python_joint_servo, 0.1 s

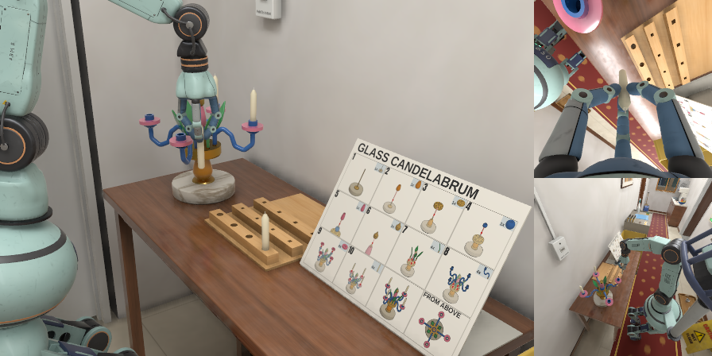R joints 40 -3 112 8 62 29, 287 -234 249, 1 -1 -100, 31 -95 1, 10, tips 0 -12 146, 12 7 146, -11 7 146. Torso joints 175. Base. Camera -507 -1267 669, 65 66 -38, 71 -70 -1
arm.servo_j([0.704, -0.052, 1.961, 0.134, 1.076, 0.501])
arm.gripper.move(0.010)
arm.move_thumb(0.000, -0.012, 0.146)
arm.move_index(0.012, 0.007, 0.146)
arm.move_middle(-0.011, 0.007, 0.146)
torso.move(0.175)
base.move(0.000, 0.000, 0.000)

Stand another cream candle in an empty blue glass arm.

arm.servo_j([0.621, -0.156, 1.978, 0.116, 1.162, 0.581])
arm.gripper.move(0.000)
arm.move_thumb(0.000, 0.004, 0.137)
arm.move_index(-0.008, -0.004, 0.132)
arm.move_middle(0.009, -0.005, 0.133)
